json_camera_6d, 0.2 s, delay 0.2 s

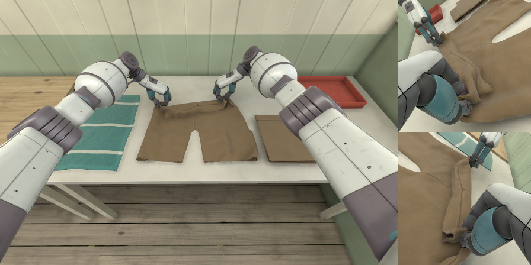R 130 -180 975, -1 61 79, -100 -4 2, 0, tips 17 53 151, 26 69 154, 6 71 155. L -197 -144 952, 1 62 79, -100 4 -2, 0, tips 22 -51 151, 26 -72 154, 6 -67 153. Base. Head 0 52. Camera 714, 0 -61 -79
{"right": {"position": [0.130, -0.180, 0.975], "rotation": [-0.048, 0.789, -0.613, -0.999, -0.044, 0.021], "gripper": 0.000, "thumb": [0.017, 0.053, 0.151], "index": [0.026, 0.069, 0.154], "middle": [0.006, 0.071, 0.155]}, "left": {"position": [-0.197, -0.144, 0.952], "rotation": [0.045, 0.785, -0.618, -0.999, 0.040, -0.022], "gripper": 0.000, "thumb": [0.022, -0.051, 0.151], "index": [0.026, -0.072, 0.154], "middle": [0.006, -0.067, 0.153]}, "base": [0.000, 0.000, 0.000], "head": [-0.001, 0.909]}

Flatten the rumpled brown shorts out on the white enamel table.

{"right": {"position": [0.130, -0.180, 0.978], "rotation": [-0.042, 0.789, -0.613, -0.999, -0.030, 0.029], "gripper": 0.000, "thumb": [0.026, 0.083, 0.137], "index": [0.029, 0.046, 0.144], "middle": [0.006, 0.059, 0.149]}, "left": {"position": [-0.196, -0.145, 0.954], "rotation": [0.043, 0.786, -0.617, -0.999, 0.031, -0.030], "gripper": 0.000, "thumb": [0.026, -0.080, 0.137], "index": [0.029, -0.047, 0.144], "middle": [0.006, -0.060, 0.149]}, "base": [0.000, 0.000, 0.000], "head": [-0.001, 0.907]}
